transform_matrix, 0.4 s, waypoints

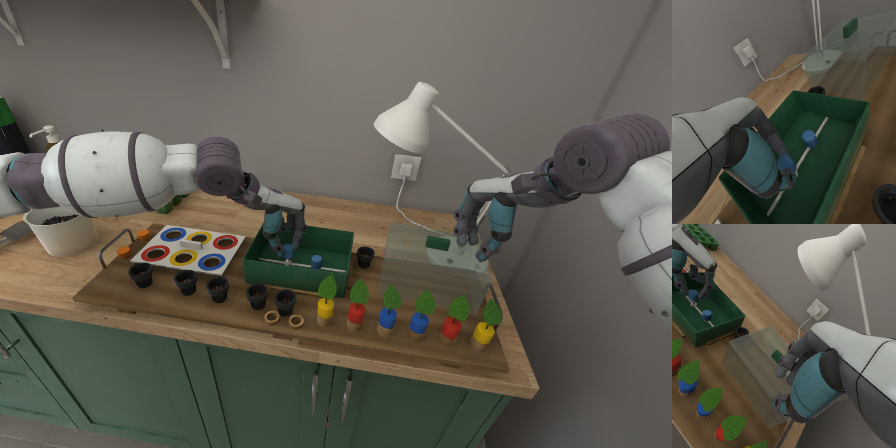R 672 -413 1144, -1 0 -100, 94 34 -1, 25, tips 21 35 153, 34 81 154, 9 81 154. L 754 -39 1008, -8 -12 -99, -82 58 0, 9, tips 22 -37 153, 24 -78 155, 9 -56 78. Base. Camera 172 -193 1488, 82 6 -56, 13 -99 8
right matrix: -0.338 0.941 -0.009 0.672 0.941 0.338 0.003 -0.413 0.006 -0.007 -1.000 1.144; gripper: 0.025; thumb: 0.021 0.035 0.153; index: 0.034 0.081 0.154; middle: 0.009 0.081 0.154
left matrix: -0.571 -0.816 -0.085 0.754 -0.807 0.578 -0.124 -0.039 0.150 -0.002 -0.989 1.008; gripper: 0.009; thumb: 0.022 -0.037 0.153; index: 0.024 -0.078 0.155; middle: 0.009 -0.056 0.078
base: 0.000 0.000 0.000

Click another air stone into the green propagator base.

right matrix: -0.338 0.941 -0.009 0.672 0.941 0.338 0.003 -0.413 0.006 -0.008 -1.000 1.144
left matrix: -0.573 -0.815 -0.090 0.755 -0.805 0.580 -0.127 -0.038 0.155 0.000 -0.988 0.997; gripper: 0.000; thumb: 0.023 -0.044 0.152; index: 0.025 -0.072 0.153
